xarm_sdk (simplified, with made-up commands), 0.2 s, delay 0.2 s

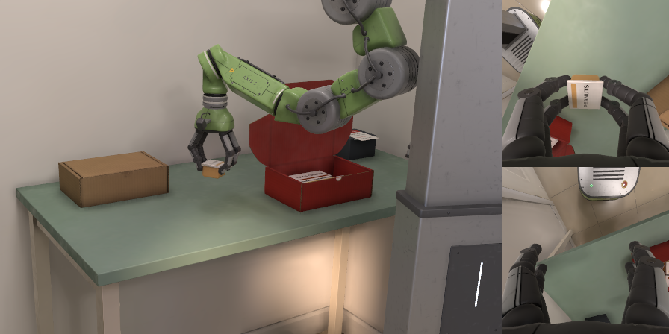R 383 -180 141, 0 0 -100, 0 100 0, 126, tips 18 -74 147, 18 74 147, -18 74 147, -18 -74 147. L 340 442 141, -1 0 -100, 56 83 0, 41, tips 18 28 146, 18 -29 146, -18 -29 146, -18 28 146. Base. Camera -1239 690 634, 93 -20 -30, -20 -98 3
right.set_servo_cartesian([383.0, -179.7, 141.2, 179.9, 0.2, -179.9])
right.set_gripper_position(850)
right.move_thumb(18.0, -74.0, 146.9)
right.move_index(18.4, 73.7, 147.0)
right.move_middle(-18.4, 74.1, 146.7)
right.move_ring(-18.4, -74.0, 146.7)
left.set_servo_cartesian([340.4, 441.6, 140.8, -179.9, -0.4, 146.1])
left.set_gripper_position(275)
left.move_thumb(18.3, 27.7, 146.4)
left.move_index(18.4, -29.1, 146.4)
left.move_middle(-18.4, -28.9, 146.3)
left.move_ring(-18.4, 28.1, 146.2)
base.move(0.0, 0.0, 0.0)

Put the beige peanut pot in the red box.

right.move_thumb(17.9, -74.1, 146.9)
right.move_index(18.4, 73.6, 146.9)
right.move_middle(-18.4, 73.6, 146.8)
right.move_ring(-18.4, -74.0, 146.8)
left.set_servo_cartesian([399.0, 351.8, 140.7, -179.5, 0.1, 132.6])
left.set_gripper_position(175)
left.move_thumb(18.3, 17.1, 143.4)
left.move_index(18.4, -13.4, 142.1)
left.move_middle(-18.4, -13.2, 142.2)
left.move_ring(-18.4, 13.5, 142.7)
base.move(0.1, 0.0, 0.0)
